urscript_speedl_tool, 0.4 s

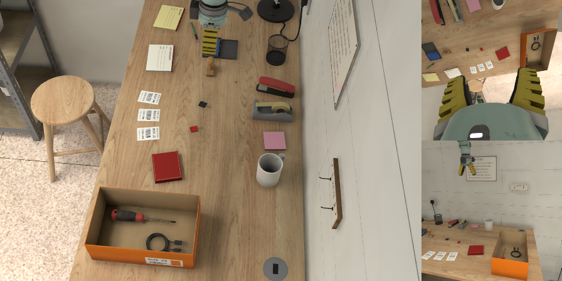R 14 837 916, -2 100 -2, -12 -2 -99, 72. Camera 1363, 1 82 58, 100 -1 0

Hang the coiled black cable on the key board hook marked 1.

speedl(in_tool([0.011, 0.190, 0.044, -0.09, -0.12, 0.30]), a=5)
rq_move(166)
